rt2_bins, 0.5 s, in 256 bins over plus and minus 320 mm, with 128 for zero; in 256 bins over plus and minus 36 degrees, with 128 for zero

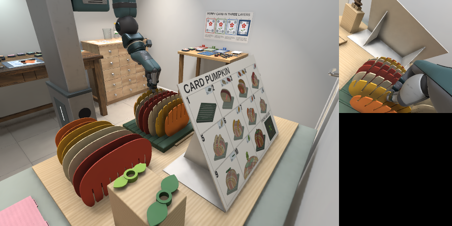R 18 -495 990, 1 -3 -100, -13 -99 3, 0, tips 15 39 125, 17 51 126, 7 44 66. Base. Camera -429 -980 1246, 66 59 -47, 67 -74 1

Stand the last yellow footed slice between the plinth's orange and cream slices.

0 127 128 127 128 128 128 255 128 127 128 128 129 128 128 128 128 128 128 128
